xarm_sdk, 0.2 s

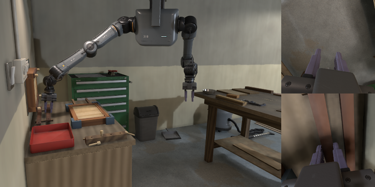R 403 -706 40, 6 -9 -99, 52 -84 11, 25. L 227 260 126, 11 3 -99, -4 -100 -4, 35. Base. Camera 1716 128 458, -97 -14 -20, -15 99 2
right.set_servo_cartesian([403.2, -705.5, 39.6, 173.7, -0.4, 31.9])
right.set_gripper_position(229)
left.set_servo_cartesian([227.4, 260.2, 125.7, -177.9, -6.0, -2.3])
left.set_gripper_position(312)
base.move(0.0, 0.0, 0.0)

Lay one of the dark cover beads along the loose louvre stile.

right.set_servo_cartesian([399.7, -699.2, 54.6, 174.2, 0.0, 32.1])
right.set_gripper_position(4)
left.set_servo_cartesian([227.2, 260.2, 125.7, -177.9, -6.0, -2.3])
base.move(0.1, 0.2, 0.0)
